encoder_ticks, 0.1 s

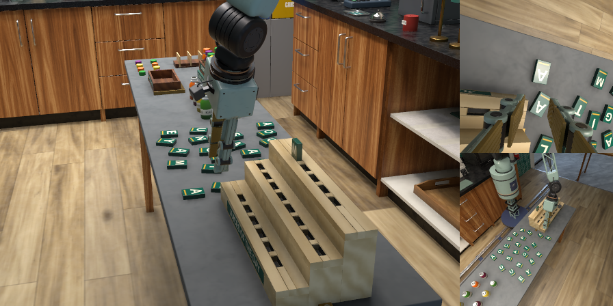R joints 16 50 104 -52 26 28, 790 -339 121, 5 -37 -93, 5 -93 37, 40. Torso joints 226. Camera 1034 858 642, -20 -90 -39, -97 23 -2
2231,2616,3234,1458,2339,2362,40,226

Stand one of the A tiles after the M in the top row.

2281,2617,3265,1367,2185,2443,40,226
